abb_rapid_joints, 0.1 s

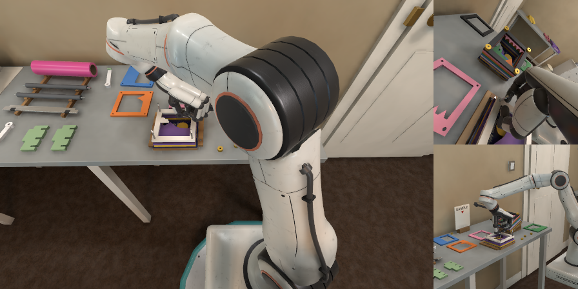R joints -40 19 90 -66 120 91, 486 231 819, -7 2 -100, 0 -100 -2, 1, tips 24 51 155, 26 82 156, 9 64 89, -15 60 80, -31 59 73. Torso joints 273. Base. Head 0 54. Camera 14 157 1329, 58 0 -81, 0 -100 0
MoveAbsJ [-40.4,19.2,90.3,-65.5,120.0,90.7], vmax, fine, tool0;
g_MoveTo 1.2;
Set_thumb [24.3,50.6,154.7];
Set_index [25.8,82.0,156.1];
Set_middle [9.2,64.2,88.9];
Set_ring [-14.5,60.2,79.9];
Set_little [-31.1,59.1,72.7];
Set_torso [273.0];
Set_base [0.0,0.0,0.0];
Set_head [-0.1,54.4];

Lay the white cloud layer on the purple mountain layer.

MoveAbsJ [-40.3,19.6,91.0,-64.7,118.6,91.8], vmax, fine, tool0;
g_MoveTo 0.0;
Set_thumb [27.3,61.6,149.7];
Set_index [27.6,71.4,150.9];
Set_middle [9.3,63.6,89.2];
Set_ring [-14.9,60.6,79.4];
Set_little [-30.2,58.8,73.3];
